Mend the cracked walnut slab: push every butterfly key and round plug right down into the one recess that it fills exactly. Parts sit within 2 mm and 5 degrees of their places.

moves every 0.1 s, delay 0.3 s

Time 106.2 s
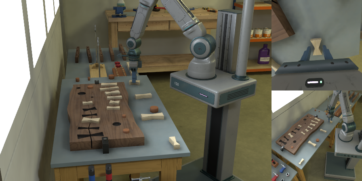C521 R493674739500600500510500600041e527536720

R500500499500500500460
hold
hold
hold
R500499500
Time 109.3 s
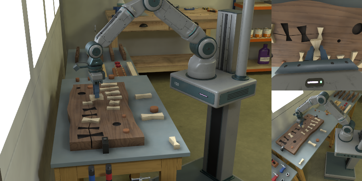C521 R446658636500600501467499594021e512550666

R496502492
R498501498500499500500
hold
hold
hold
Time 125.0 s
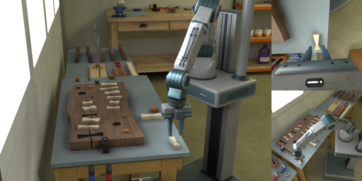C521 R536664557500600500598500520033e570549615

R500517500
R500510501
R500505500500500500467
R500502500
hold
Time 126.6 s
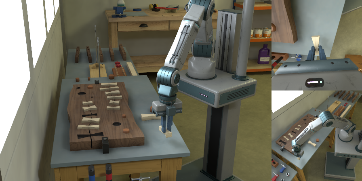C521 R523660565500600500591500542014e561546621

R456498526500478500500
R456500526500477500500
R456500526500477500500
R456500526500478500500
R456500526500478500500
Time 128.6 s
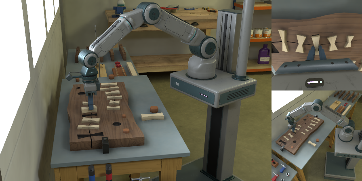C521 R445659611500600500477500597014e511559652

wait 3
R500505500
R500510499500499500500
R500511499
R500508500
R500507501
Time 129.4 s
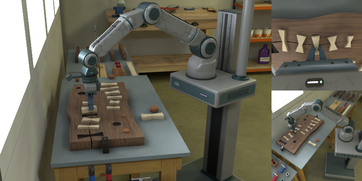C521 R445661611500600500477500597014e510560651

R500508501
R500509500
R500510500
R500511500
R500512500
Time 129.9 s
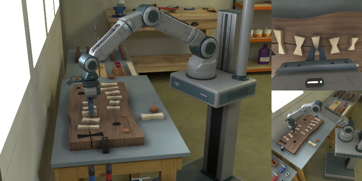C521 R445665611500600500476500597014e509562651

R500513500
R500513501
hold
hold
hold
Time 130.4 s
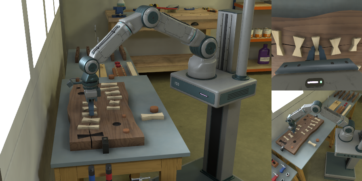C521 R445667611500600500476500597014e509563650

R501506500
R500501500501500499513
R500500500
hold
hold
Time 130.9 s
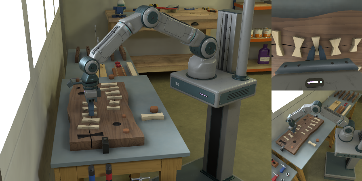C521 R445667611500600500476500597022e509563650

R500499500
R500495500
R501491500500500500507
R502487501
R505486502500500500513
R514490506e507482508
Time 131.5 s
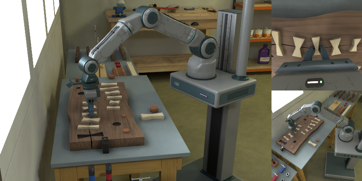C521 R445666610500600500476500597031e509562650

R526496512500501500513
R538499517500502500500
R547499520500502500500
R551499521500502500500
R551499522
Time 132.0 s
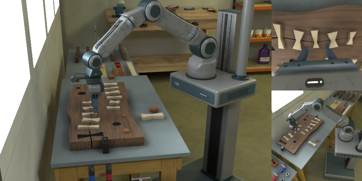C521 R453661614500600500477500597060e515551654

R551500522500502499500
R552500522500502499500
R552500522
R552500522500502500500
R551500522
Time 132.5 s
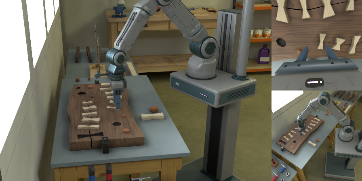C521 R479661625500600500480500598060e528536659

R551501522501502499500
R548504521501502499500
R544507518
R532507513500501500500
R520505509
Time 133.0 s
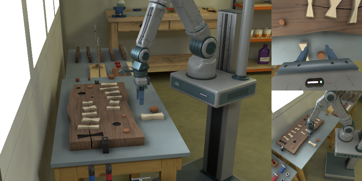C521 R506662637500600500483500599060e541526663

R509503504
hold
R500500500
hold
hold
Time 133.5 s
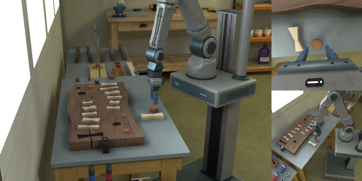C521 R519665642499600500484500599060e544524662

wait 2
R500511500
R500521500500500499500
R500523500
R500517500
R500510500
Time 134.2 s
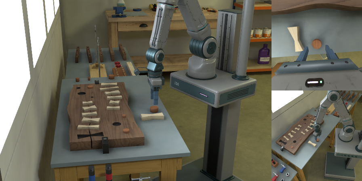C521 R519668642500600500484500599060e541527660

R500505500
hold
hold
R500500500500500500460
R500500500500500500460
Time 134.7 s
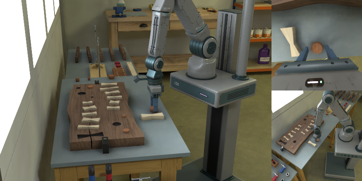C521 R519674642501600500485500599060e537531657

R500500500500500500460
R500500500500500500490
R500499500500500500490
R500496500500500500490
R499490501
R493480503
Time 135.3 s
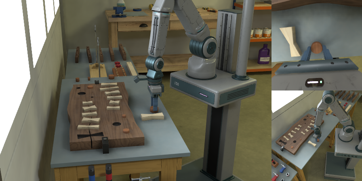C521 R519674642501600500485500599040e537531657

R485472505
R472469510
R460471515
R451480518
R447489520
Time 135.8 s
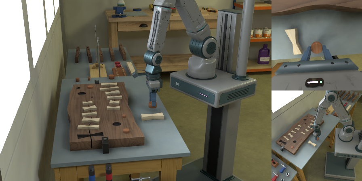C521 R514665643500600500484500599040e542525665

R446496520
R446499520
R446500520
R446500520
R446500521e473519515
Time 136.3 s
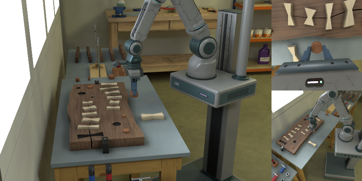C521 R488657653501600500484500599040e533528674

R446501521
R446501520
R446500519
R446500519
R447501520
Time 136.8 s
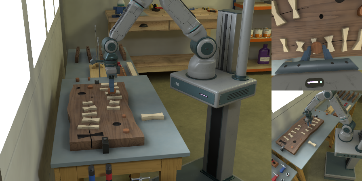C521 R459657664501600500485500599040e518538681

R449504519
R454506517
R466505512
R479503508
R490501503
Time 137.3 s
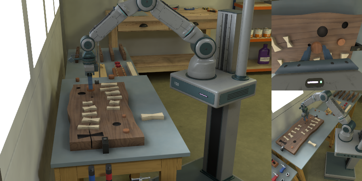C521 R432658674501600500485500599040e504555685

hold
hold
hold
hold
hold
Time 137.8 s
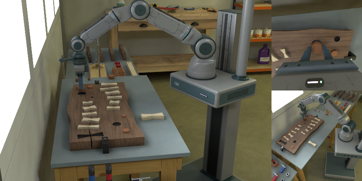C521 R424659677500600500485500599040e501560686

hold
R500505500
R500510500
R500511500
R501509500
R501507500
R500507500
R500507500
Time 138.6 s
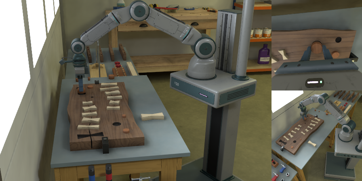C521 R424663677500600500485500599040e500562686

R500509500500500500510
hold
R500506500
hold
R501498500
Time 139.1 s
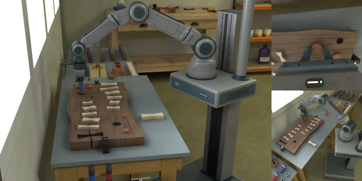C521 R424666677500600500485500599050e499563686

R500490500
R500483500
R500486500
R500494500
hold
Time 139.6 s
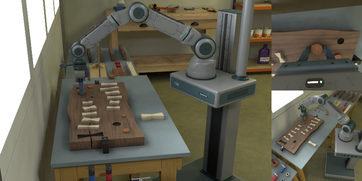C521 R424664677500600500485500599050e500562686

R500500500500500500470
hold
hold
hold
hold
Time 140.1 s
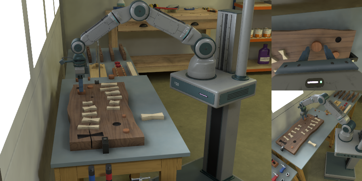C521 R424662677500600500485500599030e500561686

R500504500
R500508500
R500511500
R500512500
R501517500
R501518500
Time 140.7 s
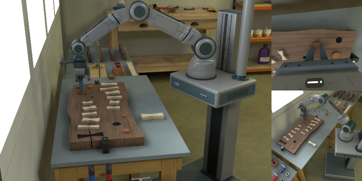C521 R424664677500600500485500599020e500562686

R502517500
hold
hold
R501507500
R501499500
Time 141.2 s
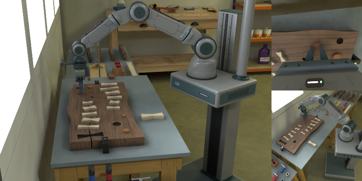C521 R424665677499600500485500599020e499563686

R501494500
R500490501500500500504
R498489506
R495491515500499500512
R491495528500497500500
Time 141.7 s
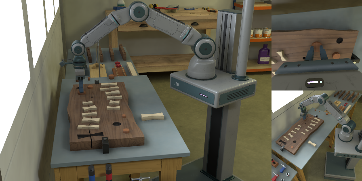C521 R424663677500600500485500599020e500562686

R487498540500495500521
R485500548500495500500
R484500552500495500500
R483500553500494500500
R483501553500494500500
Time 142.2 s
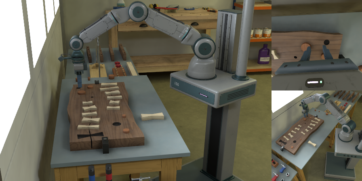C521 R419661693500600500479500598041e498565695

R484501550500495500500
R485500545500496500500
R489500533500497500500
R493501521500498501500
R497500509
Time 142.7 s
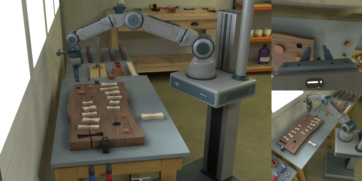C521 R410660720500600500470501595041e494579708

hold
hold
hold
hold
B501500499
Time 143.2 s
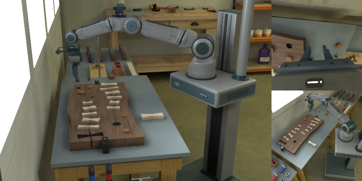C521 R408661726500600499468500595041e493584711

B505500489
B513500472
R500501501 B520499453
R499501502 B524499445
B522499450
B515499467
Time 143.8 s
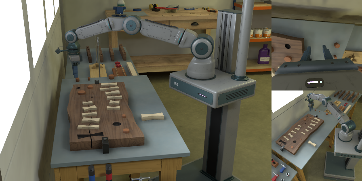C521 R407660732499600500473500596041e490584715

B506500486
R501499498
hold
hold
hold
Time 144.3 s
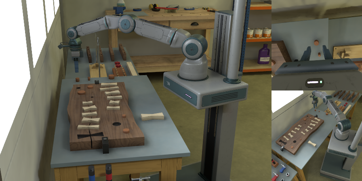C521 R406661753500600499485500599041e487584723

hold
R500501500
R500507501
R500514502
R500518502
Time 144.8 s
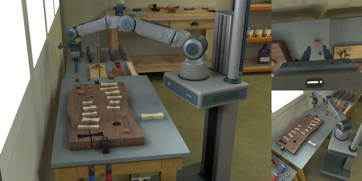C521 R406661751499600500485500599041e487584722

R500520501
R500521500
R500521500
R500515500
R500507500
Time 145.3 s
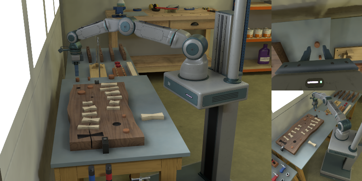C521 R406669752500600500485500599041e486589723

hold
hold
R500500500500500500460
hold
hold
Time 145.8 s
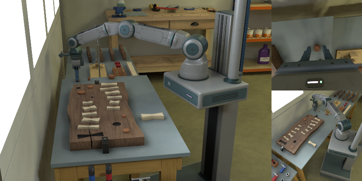C521 R406674752499600500485500599041e486592723

hold
R500499499
R500495498
R500489496
R503480488
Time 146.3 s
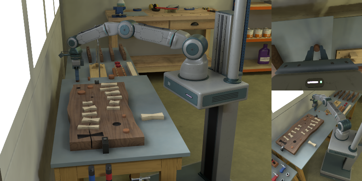C521 R406674752500600500485500599021e486592723

R505471478
R506466467
R507468459
R508477456
R509485455
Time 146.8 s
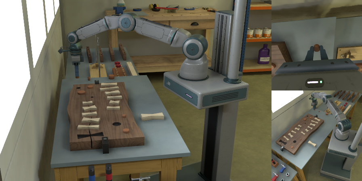C521 R408663744499600500485500599021e488577719

R509493456
R508497455
R508500455
R508501456
R508503459
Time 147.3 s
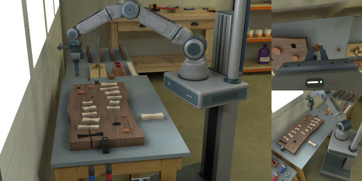C521 R412655720499600500485500599021e491561707

R507504463
R505505472
R503504482
R501502492
hold
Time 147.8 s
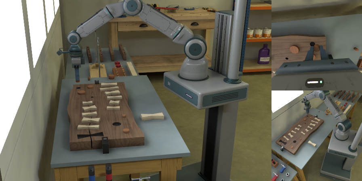C521 R416657700500600500485500599021e493556697

hold
hold
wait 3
R501509501
R501517501
R501517501
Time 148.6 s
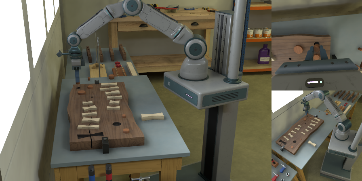C521 R416658698500600499485500599021e493556696

R500510500
R500507500
R500507500
R500507500
R500509500500500500510
